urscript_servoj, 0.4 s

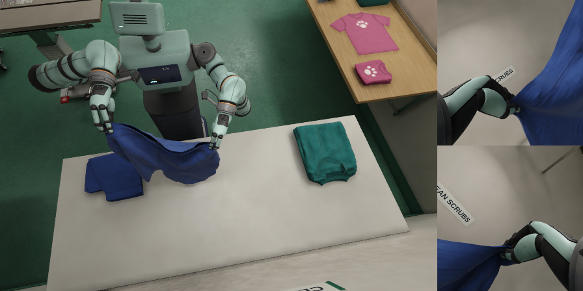R joints 127 51 -65 92 84 -109 101, 540 -78 668, 69 -11 -72, 72 -4 70, 0, tips 14 31 105, 19 42 105, 3 37 104. L joints 73 37 3 100 84 -115 65, 574 189 524, 42 -35 -84, -86 14 -49, 0, tips 15 -31 105, 18 -43 106, 4 -37 104. Torso joints 278. Base. Camera 823 171 1147, -37 6 -93, 16 99 0
servoj([2.2242, 0.8958, -1.1426, 1.6007, 1.4676, -1.9020, 1.7652]) # right
rq_move(255) # right
set_thumb([0.014, 0.031, 0.105]) # right
set_index([0.019, 0.042, 0.105]) # right
set_middle([0.003, 0.037, 0.104]) # right
servoj([1.2740, 0.6478, 0.0516, 1.7468, 1.4713, -2.0132, 1.1432]) # left
rq_move(255) # left
set_thumb([0.015, -0.031, 0.105]) # left
set_index([0.018, -0.043, 0.106]) # left
set_middle([0.004, -0.037, 0.104]) # left
set_torso([0.278])
set_base([0.000, 0.000, 0.0000])

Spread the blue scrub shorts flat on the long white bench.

servoj([2.2099, 0.9030, -1.2051, 1.6760, 1.5027, -1.9390, 1.8697]) # right
set_thumb([0.019, 0.071, 0.079]) # right
set_index([0.013, 0.013, 0.087]) # right
set_middle([0.005, 0.025, 0.097]) # right
servoj([1.3951, 0.6830, 0.0408, 1.5954, 1.2827, -1.9044, 0.8581]) # left
set_thumb([0.019, -0.070, 0.079]) # left
set_index([0.013, -0.014, 0.088]) # left
set_middle([0.005, -0.026, 0.096]) # left
set_torso([0.276])
